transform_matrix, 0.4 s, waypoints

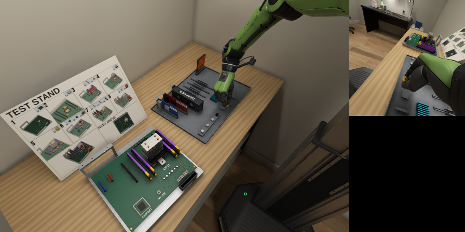R -89 -470 72, 2 30 -95, 100 -6 0, 4, tips 15 33 125, 15 61 126, 6 45 64, -10 43 57. Base. Camera 523 -263 730, -48 -40 -78, -63 77 0
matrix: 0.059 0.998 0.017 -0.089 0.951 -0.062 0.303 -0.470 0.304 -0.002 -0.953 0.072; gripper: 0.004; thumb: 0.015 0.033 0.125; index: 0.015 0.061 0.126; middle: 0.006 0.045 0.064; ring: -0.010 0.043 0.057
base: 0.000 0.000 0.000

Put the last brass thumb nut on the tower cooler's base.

matrix: -0.005 0.996 0.095 -0.090 0.910 -0.035 0.413 -0.469 0.415 0.088 -0.906 0.113; gripper: 0.001; thumb: 0.016 0.042 0.122; index: 0.017 0.053 0.123
